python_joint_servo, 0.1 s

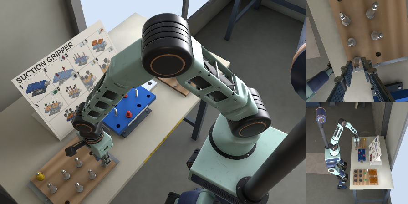R joints -40 35 -9 116 11 30 -59, 397 231 868, 0 0 -100, 99 -14 0, 28. Torso joints 383. Base. Camera 43 483 1794, 29 -50 -82, -86 -51 0
arm.servo_j([-0.697, 0.605, -0.166, 2.028, 0.197, 0.522, -1.038])
arm.gripper.move(0.028)
torso.move(0.383)
base.move(0.000, 0.000, 0.000)

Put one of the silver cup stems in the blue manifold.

arm.servo_j([-0.697, 0.604, -0.166, 2.029, 0.197, 0.521, -1.038])
arm.gripper.move(0.000)
